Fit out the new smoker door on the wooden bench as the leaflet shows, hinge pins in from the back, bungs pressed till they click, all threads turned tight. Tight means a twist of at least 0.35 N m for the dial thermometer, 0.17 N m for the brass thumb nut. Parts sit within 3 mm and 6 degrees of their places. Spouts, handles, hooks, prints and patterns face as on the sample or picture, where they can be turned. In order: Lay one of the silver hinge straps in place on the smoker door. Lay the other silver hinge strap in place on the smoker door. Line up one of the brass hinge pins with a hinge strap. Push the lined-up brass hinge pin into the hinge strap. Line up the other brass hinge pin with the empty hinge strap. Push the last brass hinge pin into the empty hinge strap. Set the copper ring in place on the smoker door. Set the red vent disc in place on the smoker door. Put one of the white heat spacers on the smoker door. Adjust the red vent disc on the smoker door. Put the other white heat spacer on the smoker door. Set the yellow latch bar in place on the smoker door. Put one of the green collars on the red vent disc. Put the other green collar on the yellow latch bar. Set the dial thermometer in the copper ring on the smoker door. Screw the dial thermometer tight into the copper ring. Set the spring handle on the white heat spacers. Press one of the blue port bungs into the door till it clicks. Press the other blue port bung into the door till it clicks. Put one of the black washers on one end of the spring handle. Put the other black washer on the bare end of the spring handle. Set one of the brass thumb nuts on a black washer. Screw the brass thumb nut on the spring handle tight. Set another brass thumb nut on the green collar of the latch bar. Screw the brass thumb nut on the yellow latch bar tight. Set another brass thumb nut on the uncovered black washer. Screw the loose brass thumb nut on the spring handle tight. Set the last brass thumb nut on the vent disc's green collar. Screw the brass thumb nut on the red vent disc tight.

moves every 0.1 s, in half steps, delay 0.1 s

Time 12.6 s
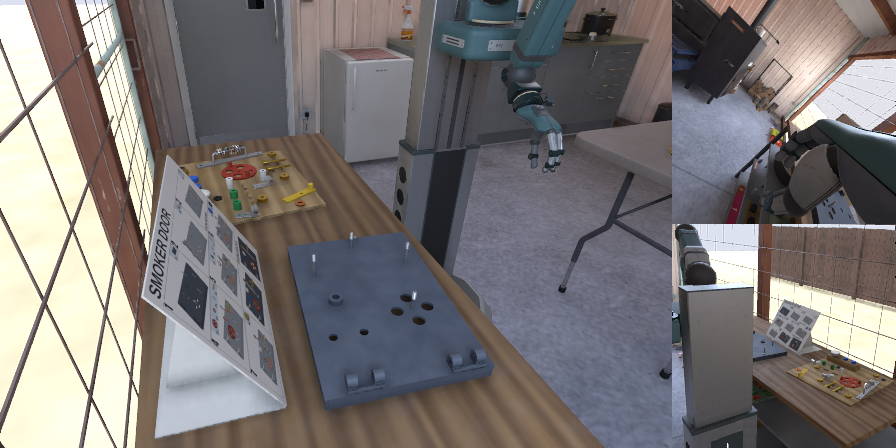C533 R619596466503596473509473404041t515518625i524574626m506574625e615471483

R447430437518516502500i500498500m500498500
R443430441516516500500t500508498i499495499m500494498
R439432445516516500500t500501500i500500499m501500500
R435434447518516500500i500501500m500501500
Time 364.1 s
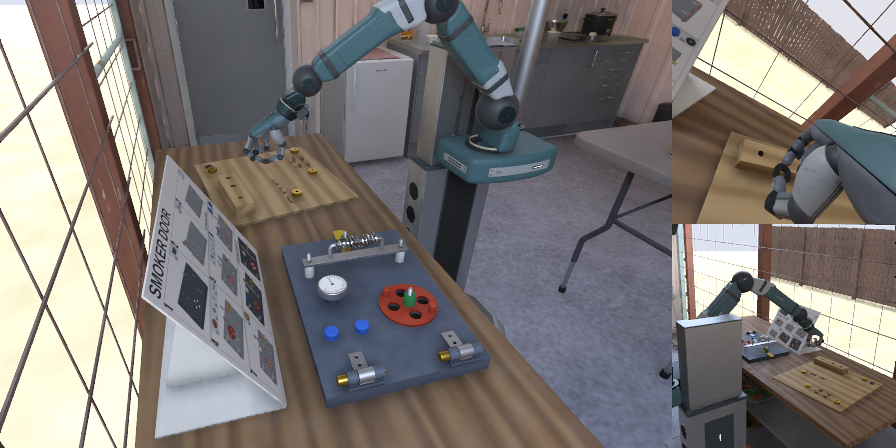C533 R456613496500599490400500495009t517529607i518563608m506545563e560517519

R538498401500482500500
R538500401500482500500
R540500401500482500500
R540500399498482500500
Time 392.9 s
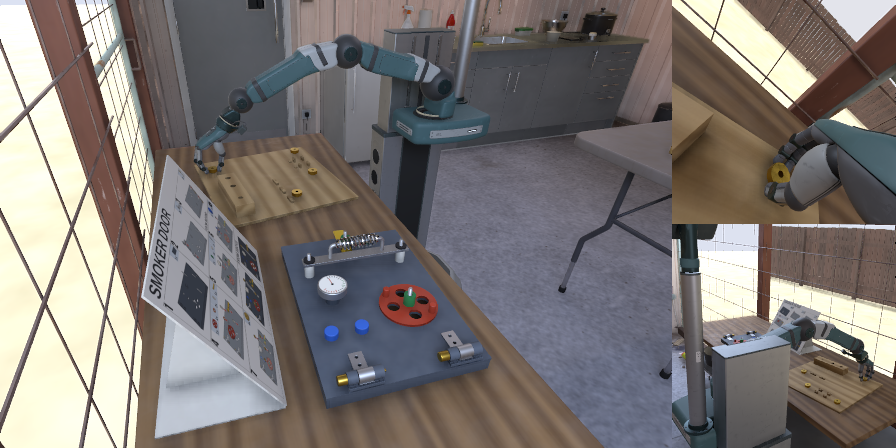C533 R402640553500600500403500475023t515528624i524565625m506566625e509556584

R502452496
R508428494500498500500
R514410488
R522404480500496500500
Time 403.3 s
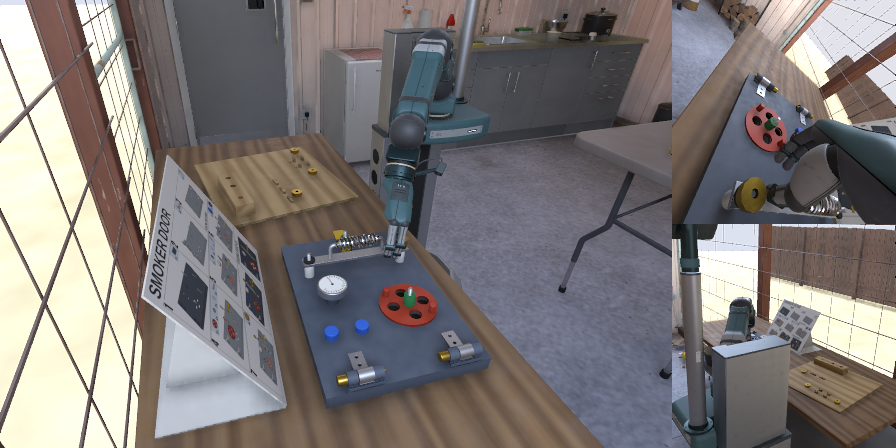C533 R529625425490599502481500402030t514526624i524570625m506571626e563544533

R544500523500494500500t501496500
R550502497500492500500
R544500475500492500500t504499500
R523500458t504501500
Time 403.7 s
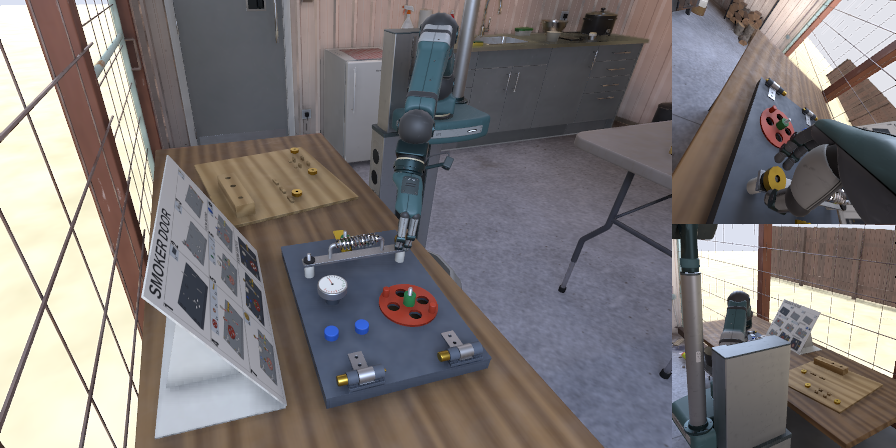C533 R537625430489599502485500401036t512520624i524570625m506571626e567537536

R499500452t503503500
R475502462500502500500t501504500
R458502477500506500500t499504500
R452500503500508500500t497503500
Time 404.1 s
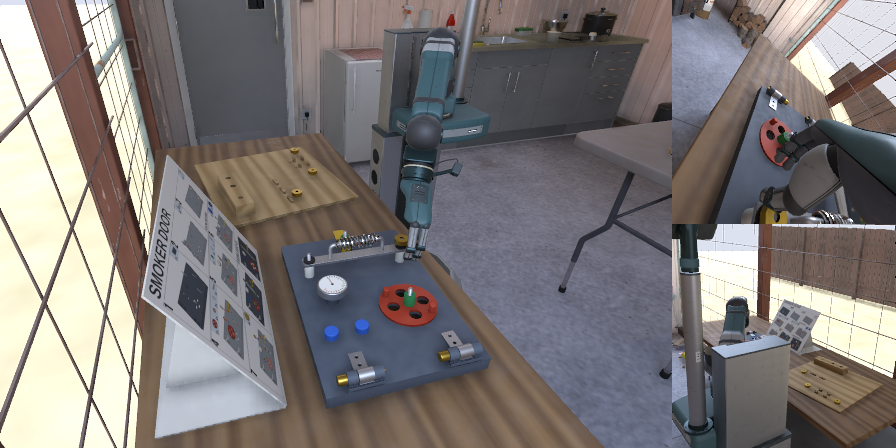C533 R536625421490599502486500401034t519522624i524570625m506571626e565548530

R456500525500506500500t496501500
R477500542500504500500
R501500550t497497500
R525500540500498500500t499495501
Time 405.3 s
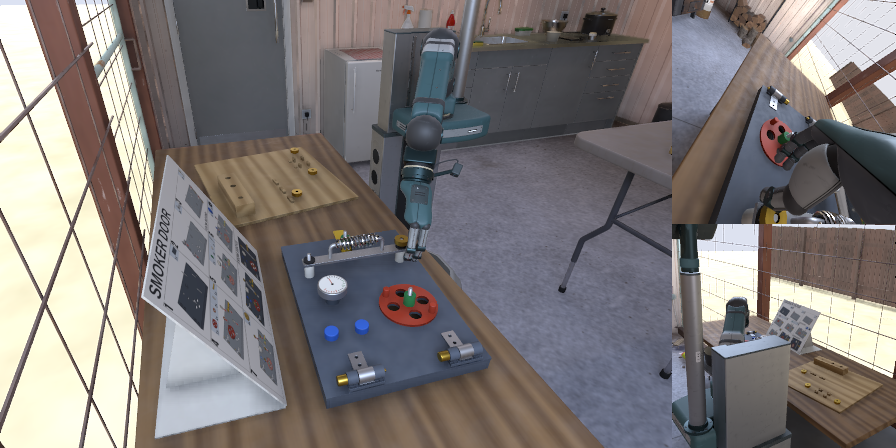C533 R536625421490599502486501401034t519522624i524570625m506571626e565548530

R456500525498506500500t496501500
R477500542500504500500t495498500
R501500548t497496501
R525500540500498500500t499495501
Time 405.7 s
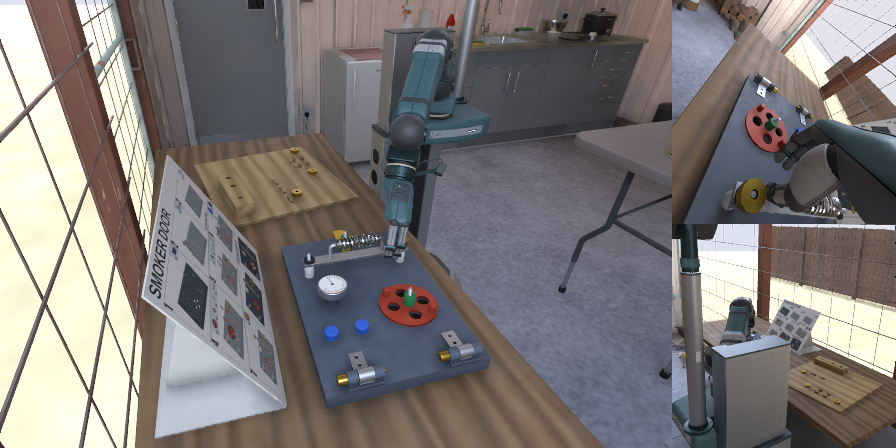C533 R529625426490599502481500402028t514527624i524570625m506571626e563541534

R544500525500494500500t501495501
R548500497500492500500t502496500
R544500473500492500500t503498500
R523500456t503501500
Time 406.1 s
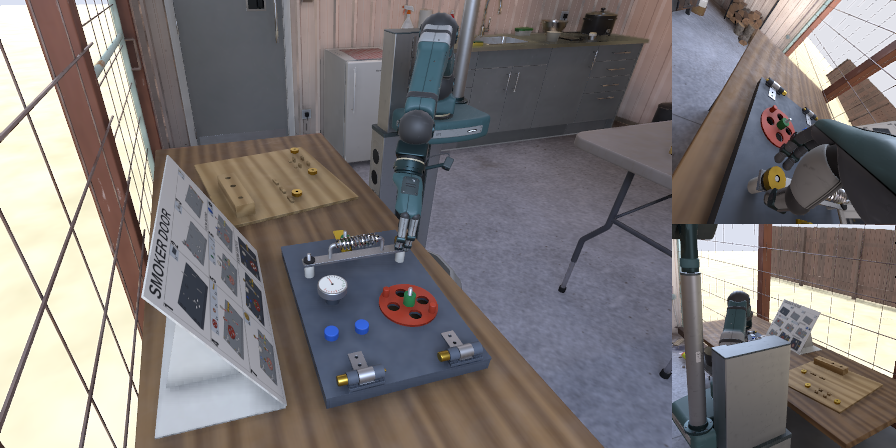C533 R537625430489599502485500401036t512520625i524570625m506571626e566537536

R499502452t503503500
R475502464500502500500t501504500
R456500479500506500500t499505499
R452500503500508500500t497504499
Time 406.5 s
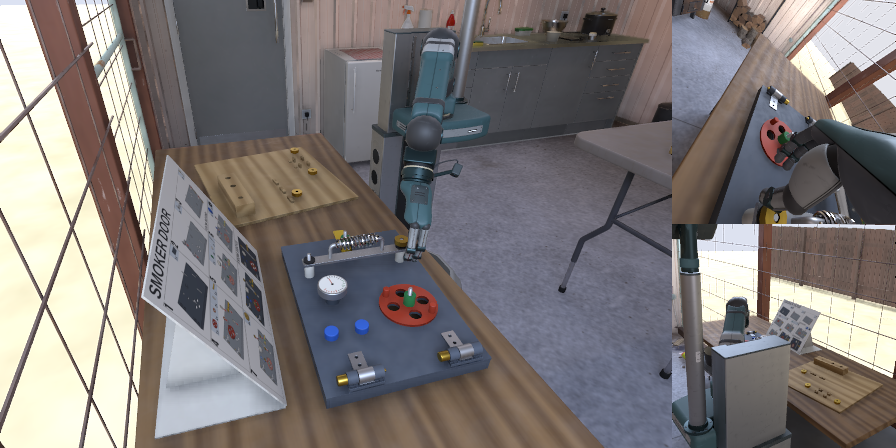C533 R536625421490599502486500401034t519522625i524570625m506571626e565548530

R456500525500506500500t496501500
R477500542500504500500t497499500
R501500550t497497501
R525500540500498500500t500496501
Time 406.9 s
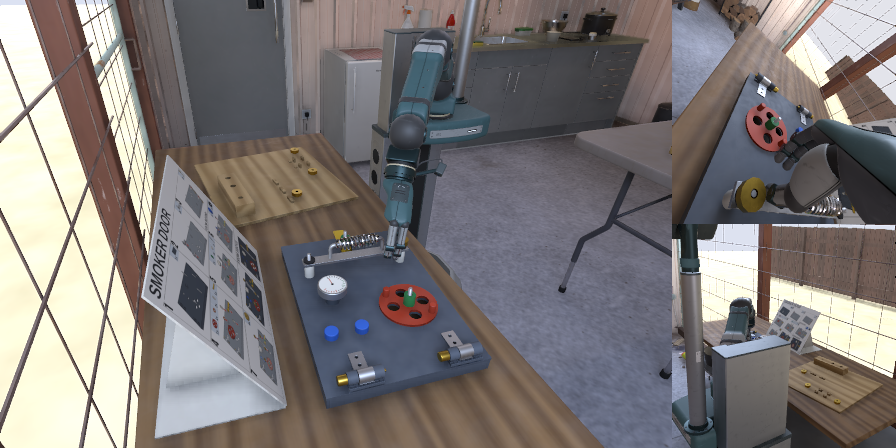C533 R529625426490599502481500402028t514527623i524570625m506571626e563542534

R544500523500494500500t501495501
R550500497500492500500t503496500
R544500475500492500500t504499500
R523500458t504502500
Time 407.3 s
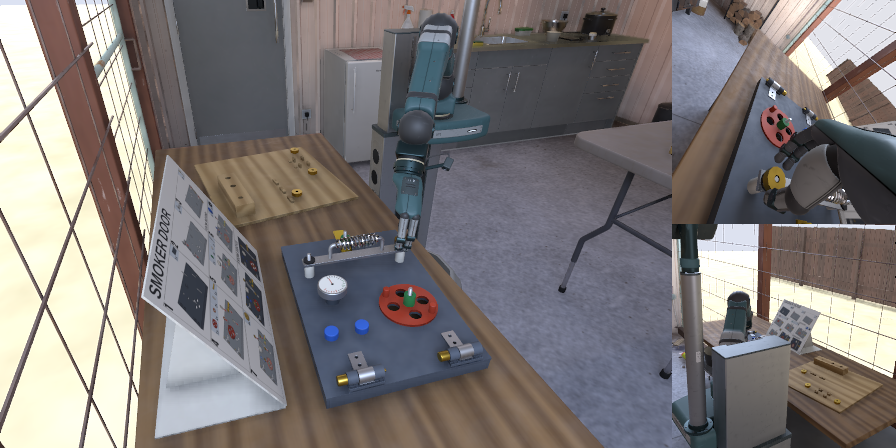C533 R537625430489599502485500401036t512519625i524570625m506571626e566537536

R503498452t502503500
R499484462t501503500
R500472482t499503500
R496478514
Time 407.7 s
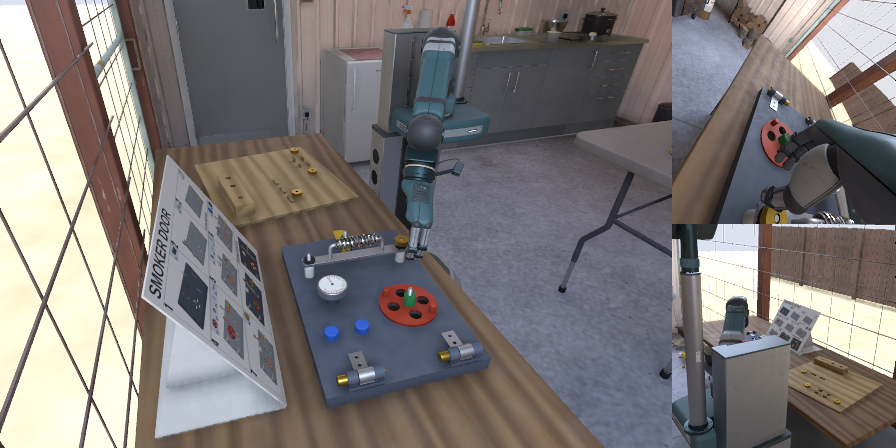C533 R539624421490599502487500401034t517521625i524570625m506571626e567545531

R485492540500504500500
R481500552t499500500
R483502550500504500500
R489502532
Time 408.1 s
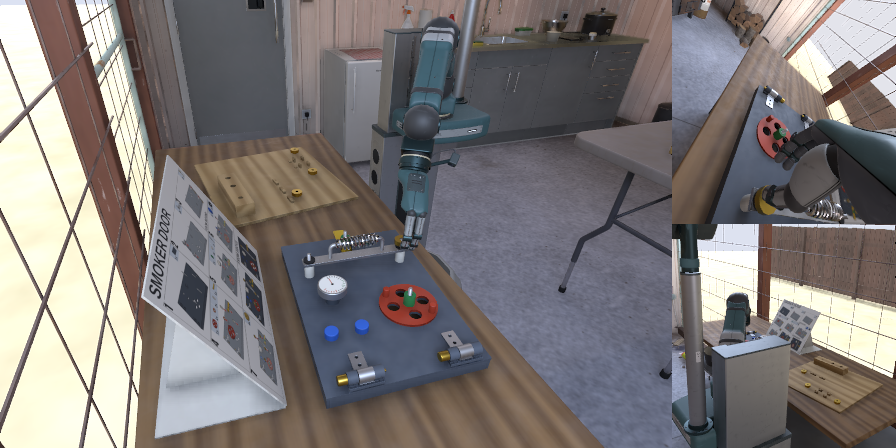C533 R537621428490599502485500401033t516523625i524570625m506571626e567538535

hold
R498500500
hold
hold
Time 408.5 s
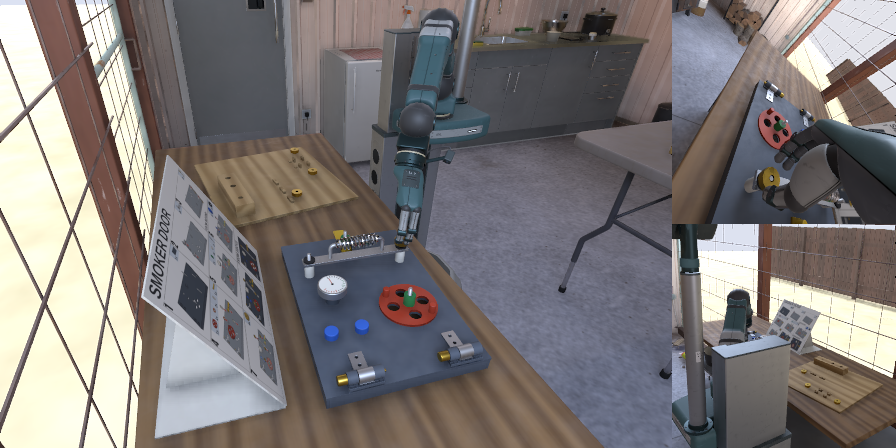C533 R536621432490599502484500401033t515523625i524570625m506571626e566535538

R500500500500500500500
R500508500
R500522502
R510526492500498500500
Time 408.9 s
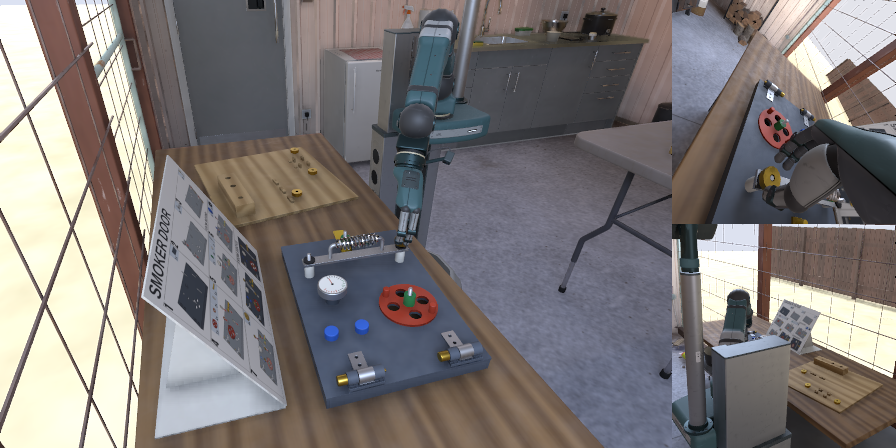C533 R536622432490599502484500401033t515523625i524570625m506571626e566535537

R526514474500496500500
R527504460500494500500
R511500452
R487500456500500500500
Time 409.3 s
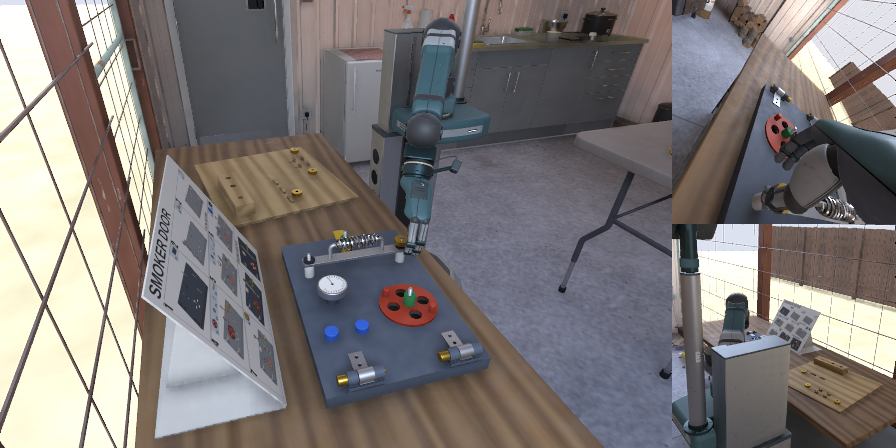C533 R540625424490599502487501401035t516521625i524570625m506571626e567542532

R465500469500504500500t499503499
R452500491498506500500t498502499
R452500515498508500500t496501499
R465500535500506500500t497498500
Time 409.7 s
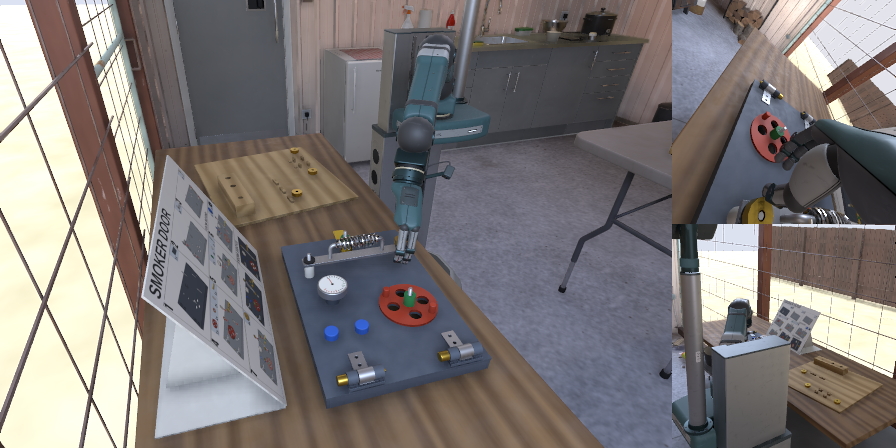C533 R532625421490599502483500401030t517526624i524570625m506571626e565549530

R489498546t498497500
R515500544t499496501
R535500533500496500500
R546500511500494500500t502498501
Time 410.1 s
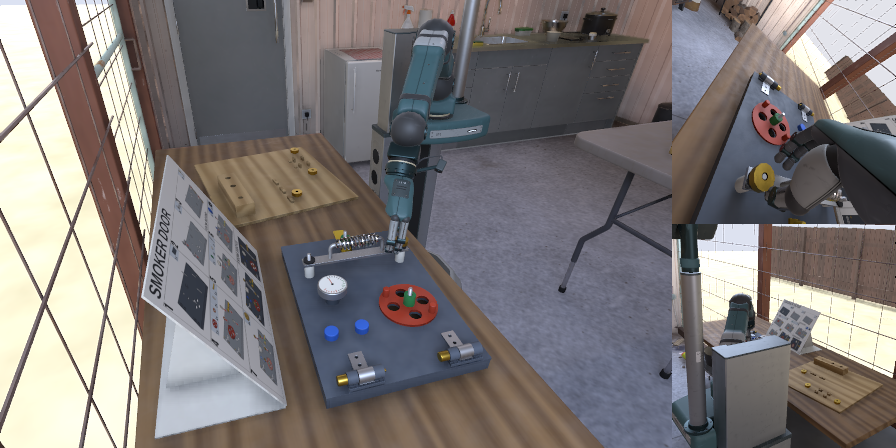C533 R532625430490599502482500402033t512523624i524570625m506571626e564540535

R548500485500492500500
R540492475500494500500t503501500
R526480482500496500500t502502500
R502476504500500500500t501502500
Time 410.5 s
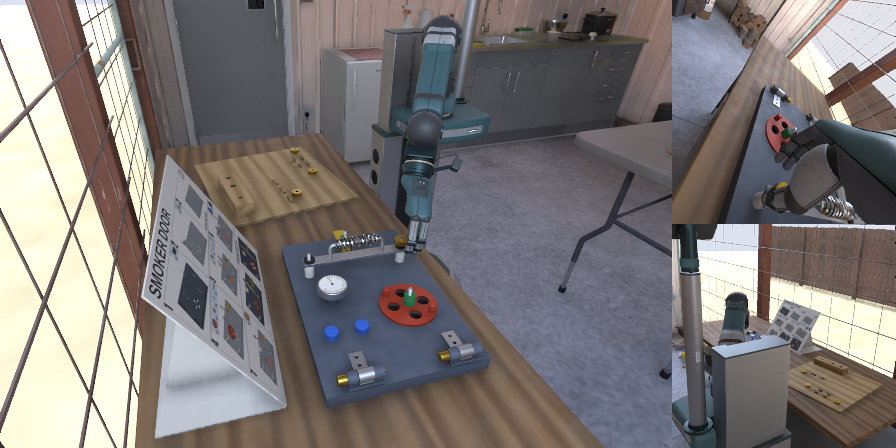C533 R541624427490599501487500401035t515521625i524570625m506571626e568538535

R470484527500506500500
R461494529500508500500
R478498514
hold
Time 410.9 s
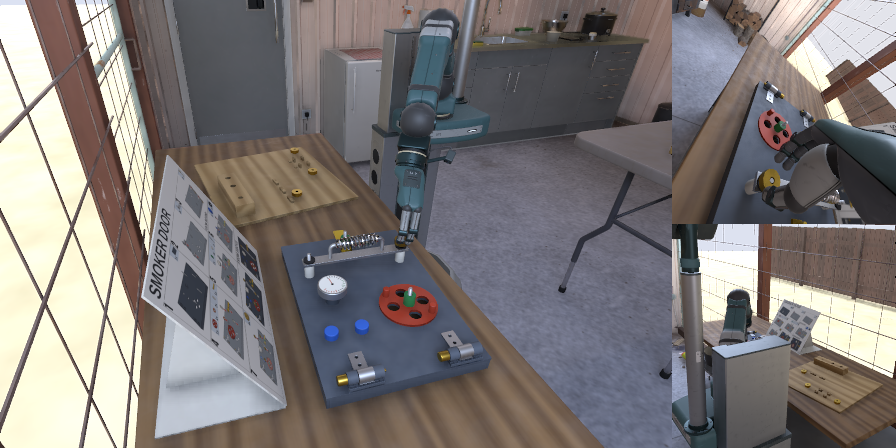C533 R536621432490599501484500401033t515522625i524570625m506571626e567535538

R500500500
hold
R500508502
R502524502
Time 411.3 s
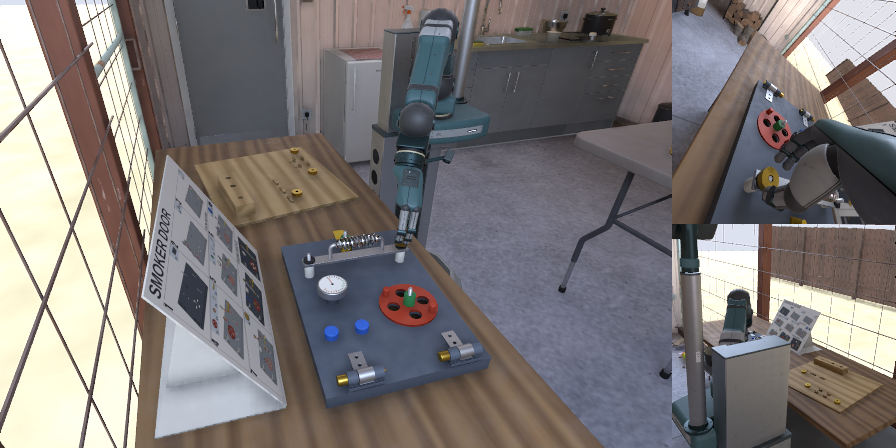C533 R536622432490599501484500401033t515522625i524570625m506571626e566535538

R512526492500498500500
R528512474500494500500
R527502460500494500500
R509500452
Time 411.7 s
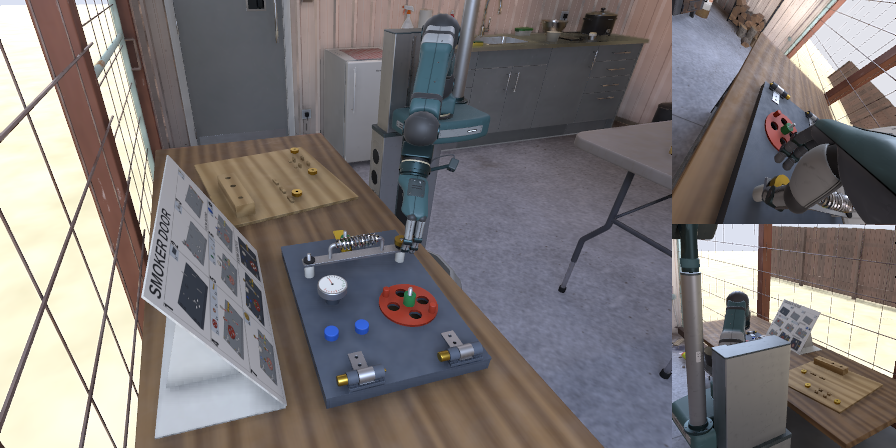C533 R539625428490599501486500401034t516521625i524570625m506571626e567538535

R487502456500500500500t499502499
R465500467500504500500
R454500491500506500500
R454500517500508500500
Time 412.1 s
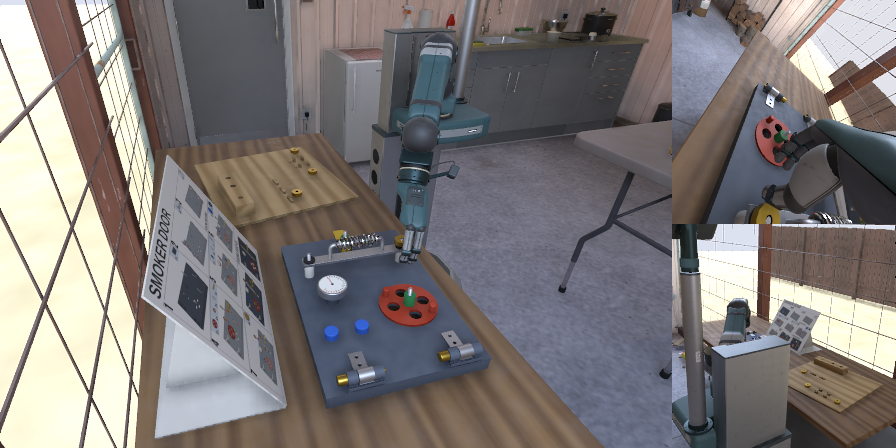C533 R535625420490599502485501401032t516524624i524570625m506571626e566548530

R465500535t498498500
R489500546498504500500t499496501
R515500544500500500500t500494501
R537500535500496500500t501494501
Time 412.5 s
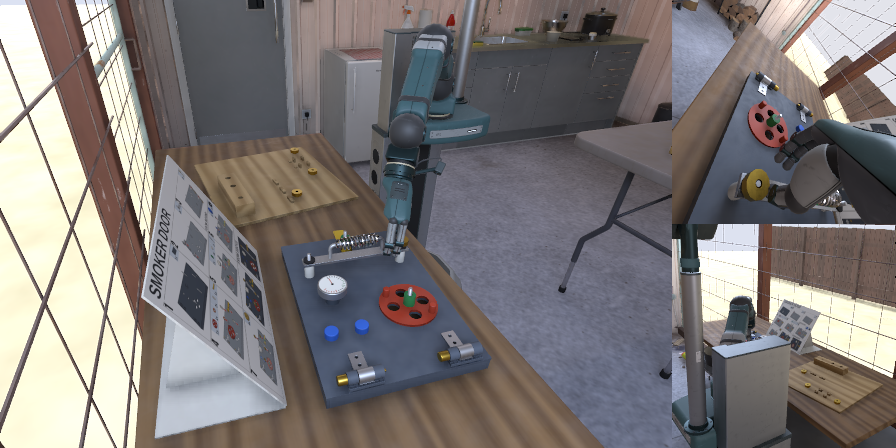C533 R530625428490599502481500402029t513527623i524570625m506571626e563543533

R542494523500494500500t503493501
R528478514t504497501
R510476506t502501500
R498486500t501502500
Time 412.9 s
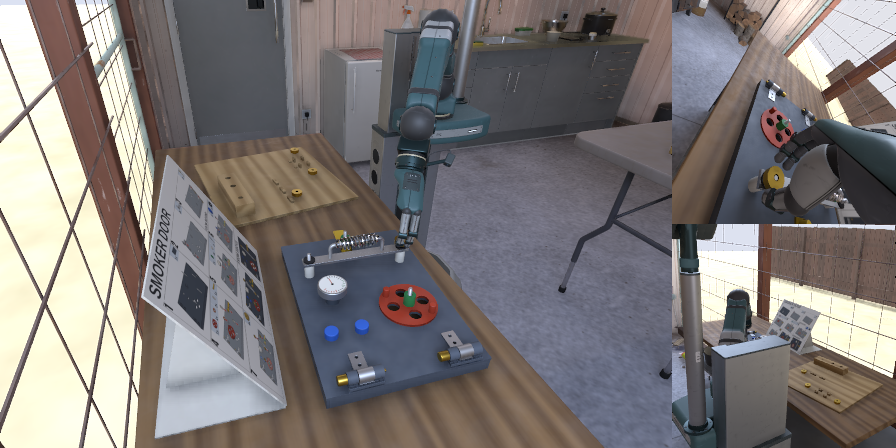C533 R536623432490599501484500401036t515520625i524570625m506571626e567535537

R494492496t500503500
Rt500502500
hold
hold
hold
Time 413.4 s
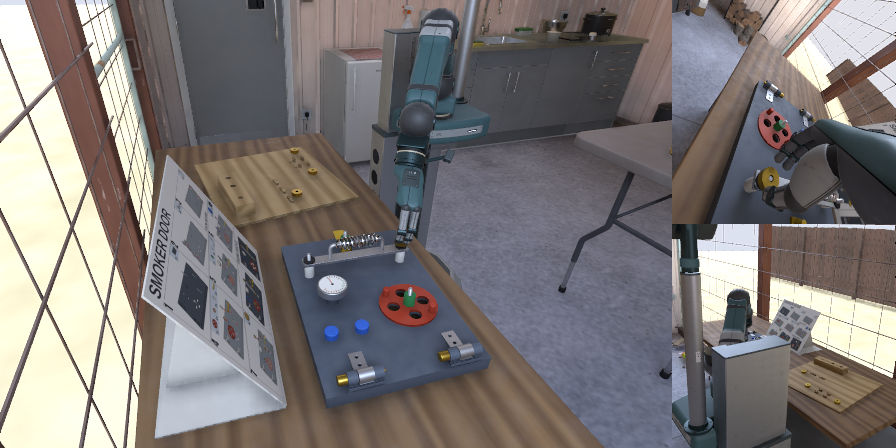C533 R536621432490599502484500401033t515523625i524570625m506571626e566535538

R500516500500500500500
R502528498
R518522484500498500500
R531508469500494500500
